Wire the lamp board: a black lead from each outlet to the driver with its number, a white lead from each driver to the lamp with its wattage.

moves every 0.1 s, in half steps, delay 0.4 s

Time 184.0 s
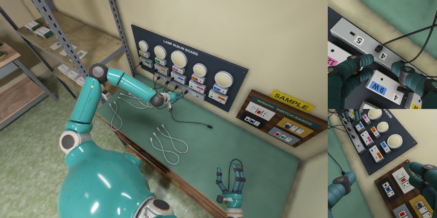C556 R554690302501492600554416493079t500452646i512547647m488548647e533630210 L505704414546565560412541524026t500522645i512479646m488479646e414629396

L555522460484534503500e516512501
L561526464488536503500e524520502
L562524468492538501500e532518496
L562530472496538502500
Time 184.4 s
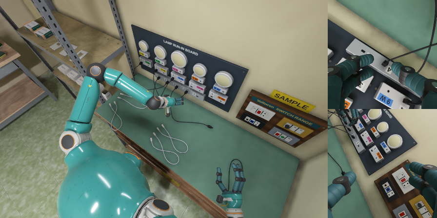C556 R554689301501492600554416493079t500452646i512547647m488548647e533630210 L508706402556570545417544535026t500522645i512479646m488479646e413629397

L562528476500538500500
L556532478502536500500
L552532479504536498500
L547532481508538495500
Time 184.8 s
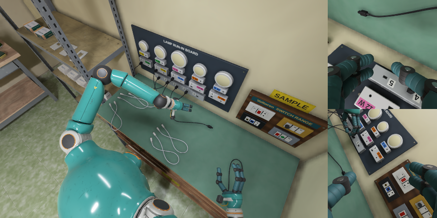C556 R554690301501492600554416493079t500452646i512547647m488548647e533630210 L522713394563574523429545554026t500522645i512479646m488479646e420634396

L543534485510538495500
L539534489511536493500
L539534491511534491500
L535536492511534491500e500602526
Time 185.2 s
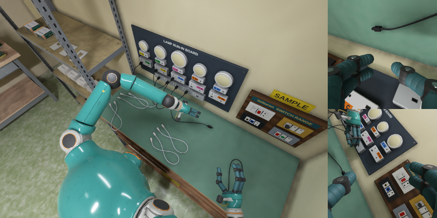C556 R554690301501492600554416493079t500452646i512547647m488548647e533630210 L534720389569572506447544573026t500522645i512479646m488479646e429640394

L532536496511536491500e492620526
L530538504511536489500
L530538506511534489500
L523538512509528491500
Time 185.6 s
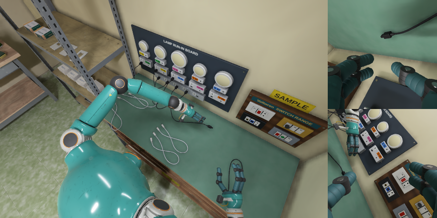C556 R554690301501492600554416493079t500452646i512547647m488548647e533630210 L543727386573568492471541587026t500522645i512479646m488479646e432655396

L519530515507520490500
L511518511504512494500
hold
hold
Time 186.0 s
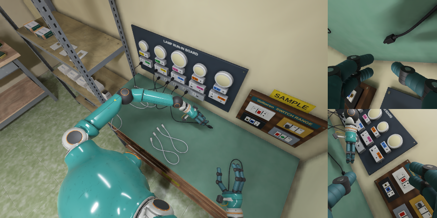C556 R554690301501492600554416493079t500452646i512547647m488548647e533630210 L549735387574563478496537593026t500522645i512479646m488479646e433680396

hold
L512514495500502500500
L525530490t500496499i500503499m500503499
L527540486500502500500t500497500i500503500m500503500
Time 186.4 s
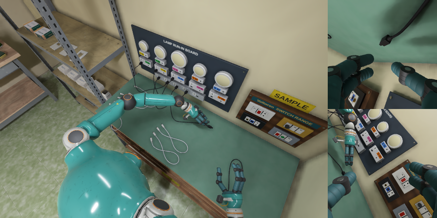C556 R554690301501492600554416493079t500452646i512547647m488548647e533630210 L551737388575562475502535594026t500522645i512479646m488479646e434685394

L523538490t500496499i500503499m500503499
L515534493500502500500t500490497i500508498m500508498
L506528496t500499500i500501500m500501500
L502520500t500493498i500505499m500505499
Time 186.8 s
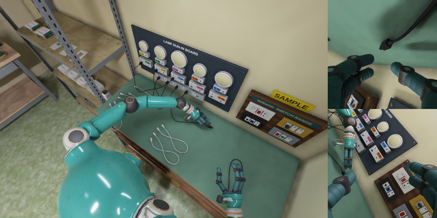C556 R555690301501492600554416493079t500452646i512547647m488548647e533630210 L555742386574562474503535593021t500519645i512481646m488481646e439690389

L502514500t500502501i500499501m500499501
L500510498t500505502i500498501m500498501
Lt500507503
Lt500504502i500498501m500498501
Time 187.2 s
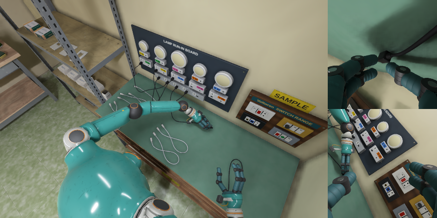C556 R554690301501492600554416493079t500452646i512547647m488548647e533630210 L557748386574561473504535593012t500514643i512485645m488485645e443694383

hold
Lt500503501
hold
Lt500500501i500502500m500502500
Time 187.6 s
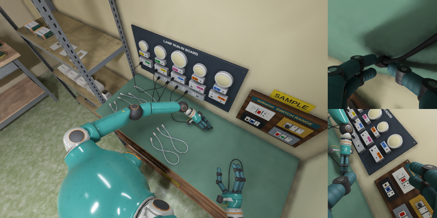C556 R554690301501492600554416493079t500452646i512547647m488548647e533630210 L557750385574561473504536593016t500517645i512484646m488483646e443695383

Lt500497499i500502499m500502499
Lt500493497i500506498m500506498
L500502500t500488495i500509497m500509497
Lt500486494i500511496m500511496
Li500511496m500509497
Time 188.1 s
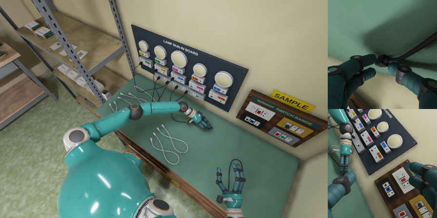C556 R554690301501492600554416493079t500452646i512547647m488548647e533630210 L557750385574562473504535593016t500516645i512484646m488484647e443695383

Lt500490496i500513495m500506498
Li500515494
hold
Lm500502500
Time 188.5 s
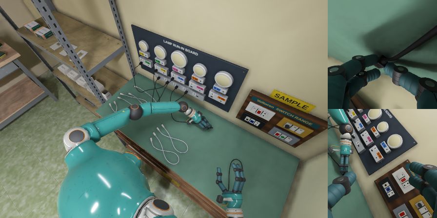C556 R554690301501492600554416493079t500452646i512547647m488548647e533630210 L557750385574562473504535593002t500509643i512486646m488493643e443695383

Lt500490496
hold
hold
Li500517494m500502499
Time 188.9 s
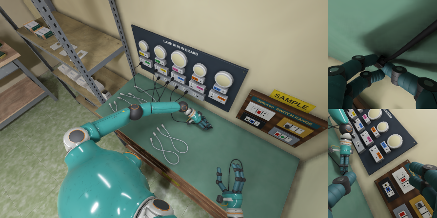C556 R554690301501492600554416493079t500452646i512547647m488548647e533630210 L557750385574562473504535593000t500508643i512486646m488497642e443695383

hold
Lt500488495i500519493m500503499
L496492496t500486493i500520491m500505498
L491482491502500500500t500485492i500521490m500506497
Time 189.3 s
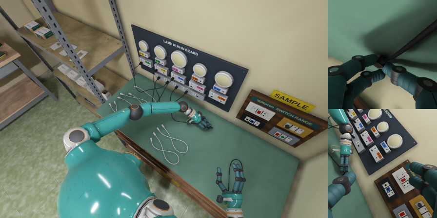C556 R554690301501492600554416493079t500452646i512547647m488548647e533630210 L557750385574562473504535593000t500508643i512486646m488498642e443695383

L485470491508498501500t500484492i500522490e473462542
L478460493512494499500e471436548
L474454496518492501500
L472448502522490501500
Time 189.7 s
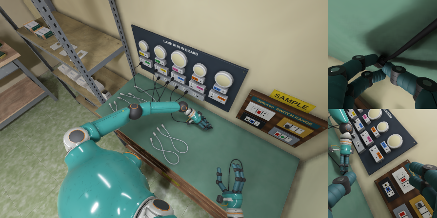C556 R555690301501492600554416493079t500452646i512547647m488548647e533630210 L556748384574562474504535594000t500508643i512486647m488499642e441693386

L470450506524490504500
L469454510522490503500e498390500
L471460514522488505500e490430501
L473460518524486506500e484454505
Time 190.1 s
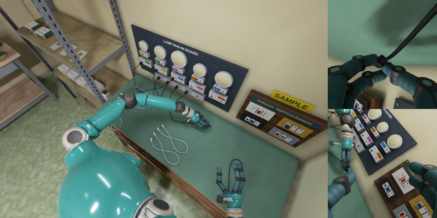C556 R554690302501492600554416493079t500452646i512547647m488548647e533630210 L550738384575565487499521598000t500508643i512486647m488500642e436674394

L472452524528482506500
L472448524530480508500t500485493i500523489
L474454522529480510500
L476456524529480510500
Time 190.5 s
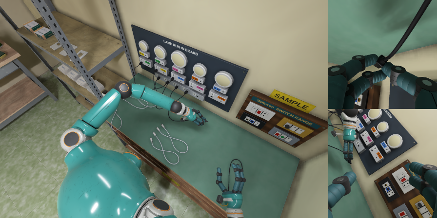C556 R554690301501492600554416493079t500452646i512547647m488548647e533630210 L544729388573568505490503599000t500508643i512486647m488500642e434656395

L476462522529478510500
L479464521527476510500
L481466521526476508500
L483470517526476508500
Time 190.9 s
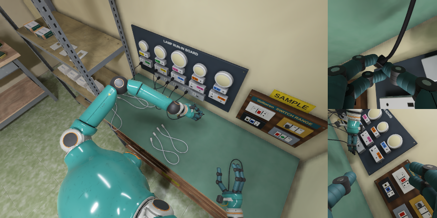C556 R554690301501492600554416493079t500452646i512547647m488548647e533630210 L538718394566568532476480595000t500508644i512486647m488500642e433647393

L483472515526474508500
L485476513526474508500e535480458
L487478513526474508500
L489480511528474506500
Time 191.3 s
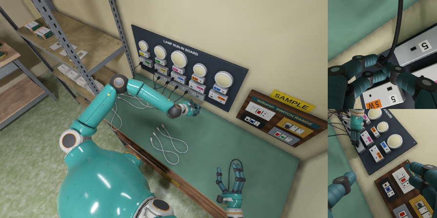C556 R554690302501492600554416493079t500452646i512547647m488548647e533630210 L533711399554563556462459583000t500508644i512486647m488500642e437640388

L489482507526474506500
L492486505526474506500
L494488504528474504500
L496494502528476504500
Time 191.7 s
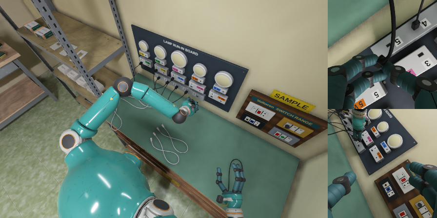C556 R554690301501492600554416493079t500452646i512547647m488548647e533630210 L529706403538552577450442564000t500508644i512486647m488500642e445638379

L498496502528476504500
L500498502528476506500
L504500502530478506500t500486493i500524489m500505498
L504502506526482506500
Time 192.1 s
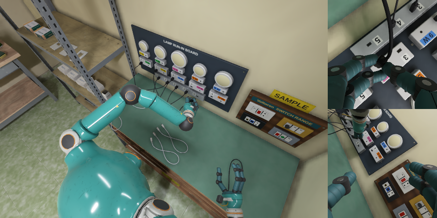C556 R554690301501492600554416493079t500452646i512547647m488548647e533630210 L528703404520535591442429540000t500508644i512486647m488500642e454643369

L505504512522486505500
L505502512516490503500
L502502504506496502500
hold
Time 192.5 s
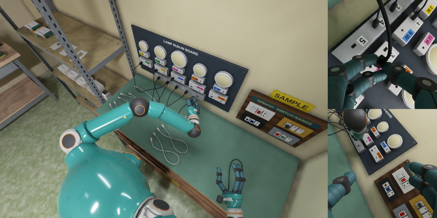C556 R555690301501492600554416493079t500452646i512547647m488548647e533630210 L527702405503516599441421515000t500508644i512486647m488500642e462654359

hold
L500500504
L490502523
L481504543498500500500i500525488
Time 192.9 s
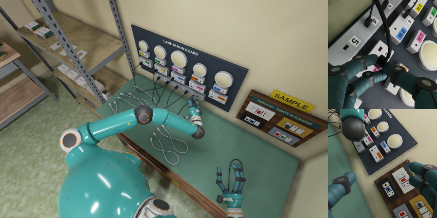C556 R554690301501492600554416493079t500452646i512547647m488548647e533630210 L528702407499509600442419507000t500508644i512486647m488500642e464660357

L480506555
L484504555498498500500e488494523
L493504546
L502500532498500500500
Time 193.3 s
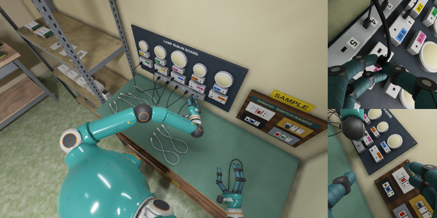C556 R555690301501492600554416493079t500452646i512547647m488548647e533630210 L526703411499510600442419507000t500508644i512486647m488500642e462658360

L504500524
L505498516
L503500508
hold
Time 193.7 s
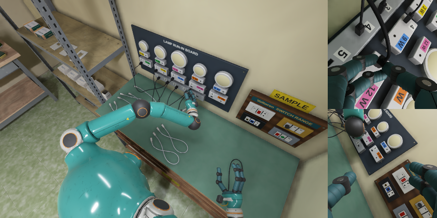C556 R554690301501492600554416493079t500452646i512547647m488548647e533630210 L524704421498511599442419508000t500508644i512486647m488500642e461659364

hold
hold
L502500502
hold
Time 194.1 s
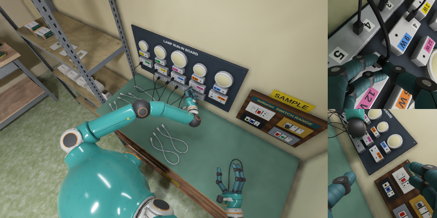C556 R554690301501492600554416493079t500452646i512547647m488548647e533630210 L525703424498511599442419508000t500508644i512486647m488500642e461660365

L504500504502500500500
L506500506
L505500508e498516506
L505498508e497516508
L503500510
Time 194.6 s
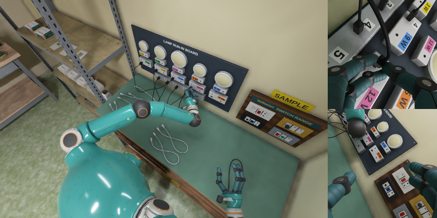C556 R554690301501492600554416493079t500452646i512547647m488548647e533630210 L526703424498511599441419508000t500508644i512486647m488500642e461661364

L505500508
hold
L502500506
hold
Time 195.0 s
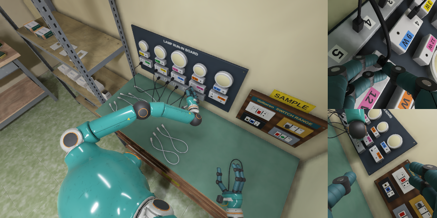C556 R554690301501492600554416493079t500452646i512547647m488548647e533630210 L527703426498511599442419507000t500508644i512486647m488500642e461664365

hold
Lt500486494i500525487
hold
L503500508
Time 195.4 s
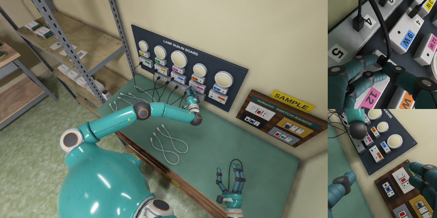C556 R554690301501492600554416493079t500452646i512547647m488548647e533630210 L527703426498511599442419508000t500508644i512486647m488500642e461664365

L505500510
L505500512
L505500514
L507500517
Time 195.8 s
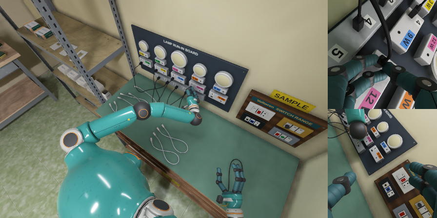C556 R554690301501492600554416493079t500452646i512547647m488548647e533630210 L527703426498511599442419507000t500509644i512487646m488501642e461665365

L507500517
L505498516
L507498519
hold
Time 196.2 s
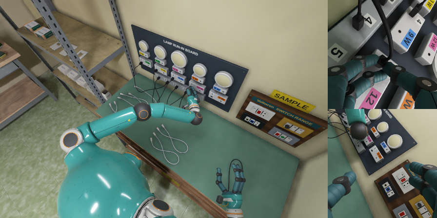C556 R554690301501492600554416493079t500452646i512547647m488548647e533630210 L528703427498511599442419508000t500509644i512487646m488501642e461666364

Lt500481490i500519493
hold
hold
hold
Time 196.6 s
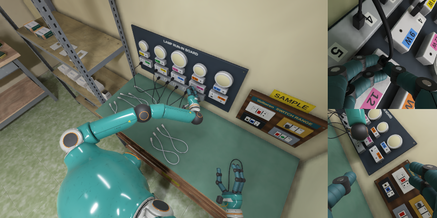C556 R554689301501492600554416493079t500452646i512547647m488548647e533630210 L528703428497511599442419508000t500509644i512488646m488501642e461667364

L507498519
L507498520
hold
hold
L501500508
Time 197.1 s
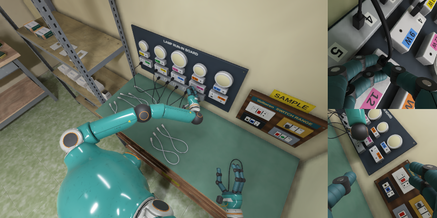C556 R554689301501492600554416493079t500452646i512547647m488548647e533630210 L528703428497511599442419508000t500508644i512487646m488501642e461667364

L498500498t500486493i500515495m500503498
L498500498t500495498i500506498m500501499
Lt500501500i500500499m500499500
Lt500502500i500499499m500498500
L500500500t500503500i500498499m500497500
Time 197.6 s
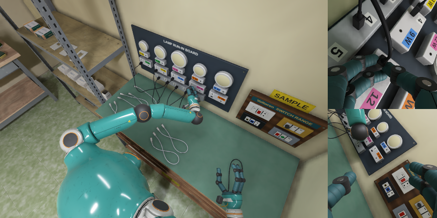C556 R554689301501492600554416493079t500452646i512547647m488548647e533630210 L528703427498511599442419508000t500508644i512486647m488501642e461666365

Lt500504500i500497500m500496501
Lt500507501i500496500m500489503
Lt500507501m500488503
Li500499500m500489503
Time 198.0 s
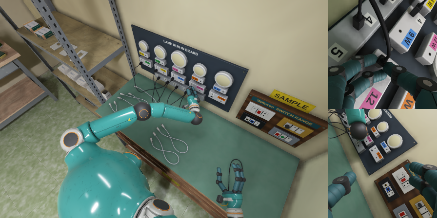C556 R554690301501492600554416493079t500452646i512547647m488548647e533630210 L528703427498511599442419507001t500510644i512484647m488499642e461666365

Li500502500m500493502
L500500498t500504500i500499500m500490502
L501500492i500498500m500489502
L501500484t500503500m500488502
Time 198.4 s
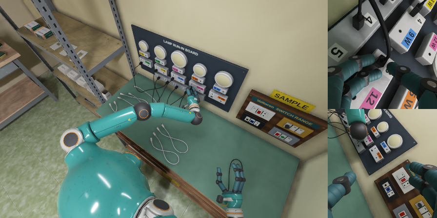C556 R554690301501492600554416493079t500452646i512547647m488548647e533630210 L528703427498511599441419507015t500517645i512480646m488489644e461665365

L502498476m500491502
L500496468m500499501
L497496456m500503500
L496496444
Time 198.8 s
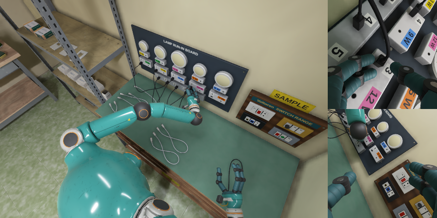C556 R554690301501492600554416493079t500452646i512547647m488548647e533630210 L528703426498511599441419508024t500521645i512480646m488480646e461665364

L494494433
L491494429e508474476
L490494435
L493496449
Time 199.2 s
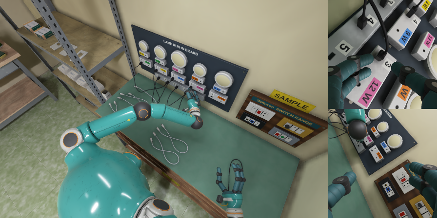C556 R554690302501492600554416493079t500452646i512547647m488548647e533630210 L527702417498510599442419508027t500522645i512479647m488477647e462661362

L496498474
L498498494
L500500500
hold
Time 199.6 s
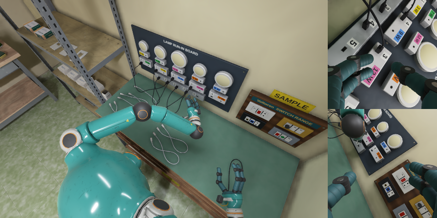C556 R554690301501492600554416493079t500452646i512547647m488548647e533630210 L525701403498510599442419508026t500522645i512479647m488478647e463657358

hold
B500496500
B500488500
B500480500
B500474500
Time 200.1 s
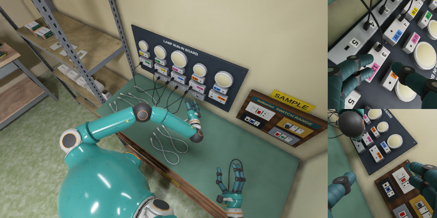C556 R554690301501492600554416493079t500452646i512547647m488548647e533630210 L525701401498510599442419507026t500522645i512479647m488478647e463657358

B500471499
B500470499
B500471500
B500474500
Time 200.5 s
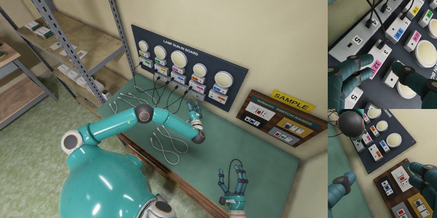C556 R559689298501492600554416493079t500452646i512547647m488548647e539630205 L530701397498511599442419507026t500522645i512479647m488478647e469657353

B500480500
B500487500
hold
hold
